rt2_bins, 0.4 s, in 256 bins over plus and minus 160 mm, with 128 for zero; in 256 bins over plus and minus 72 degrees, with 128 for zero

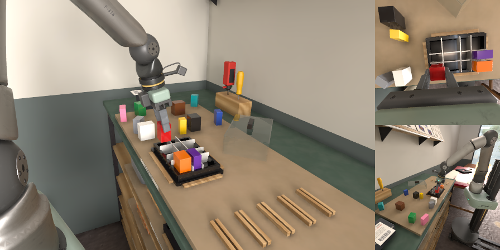R 475 137 113, 20 -7 -98, -35 -94 0, 35. Base. Camera 37 -386 401, 66 64 -39, 70 -71 1

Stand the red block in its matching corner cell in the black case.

0 127 130 126 128 128 128 197 128 128 128
